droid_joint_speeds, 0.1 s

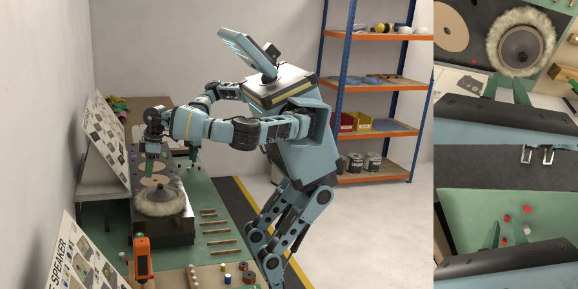R joints 101 67 -102 124 71 -73 45, 378 -307 45, 0 0 -100, -26 97 0, 27. L joints 120 36 -89 69 87 -88 33, 647 287 249, 15 1 -99, 0 100 1, 30. Torso joints 425. Base. Camera 731 1609 835, -23 -91 -34, -97 23 3

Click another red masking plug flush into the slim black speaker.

[0.23, -0.09, -0.37, -0.05, -0.03, 0.18, 0.09, 0.75, 0.01, 0.00, 0.00, 0.00, 0.00, -0.01, 0.00, 0.73, -0.004, 0.000, 0.000, 0.00]
